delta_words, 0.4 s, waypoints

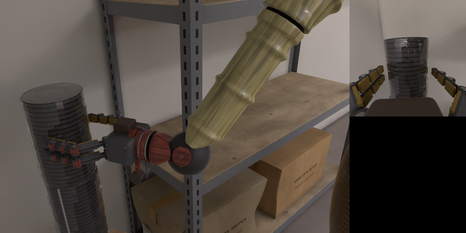R -243 303 585, -93 -1 37, 37 1 93, 132. Camera 566, -2 43 90, 100 4 0

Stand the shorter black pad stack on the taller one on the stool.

R right 75 near 30 cw 1
